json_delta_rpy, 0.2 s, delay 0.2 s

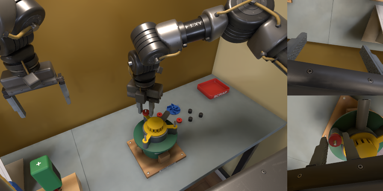R 504 50 960, 0 0 -100, -72 -70 0, 31. L 532 343 1087, 0 0 -100, 0 100 0, 110. Camera 70 231 1432, 71 -29 -65, -41 -91 -4

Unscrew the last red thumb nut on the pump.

{"right": {"rotation": {"roll": 0.0, "pitch": 0.0, "yaw": -24.8}}}
